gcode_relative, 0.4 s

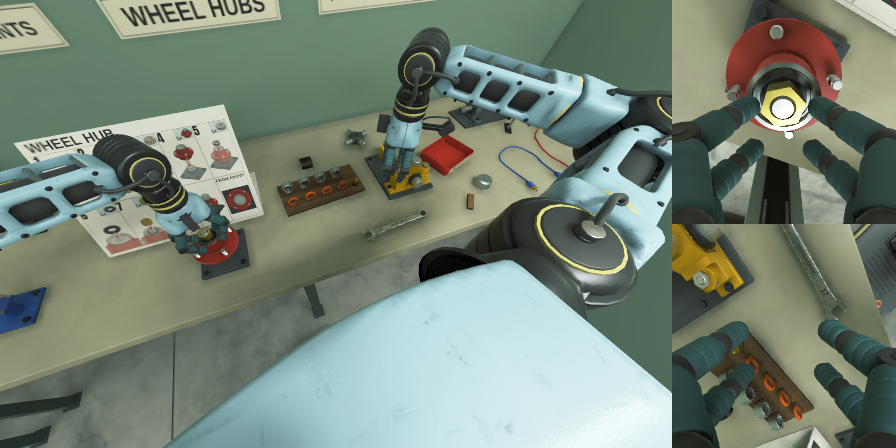R 361 -379 187, 0 0 -100, -71 71 0, 48, tips 18 -33 131, 19 32 131, -19 32 131, -19 -32 131. L 475 61 120, 0 0 -100, 16 -99 0, 33, tips 19 25 131, 19 -25 132, -19 -24 131, -19 23 131. Base. Head -35 58. Camera 110 -41 570, 43 -30 -85, -57 -82 0

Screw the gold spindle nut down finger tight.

T2 G91 G1 X12.4 Y-10.3 Z0.8 A0.0 B-0.2 C49.8 S32.8
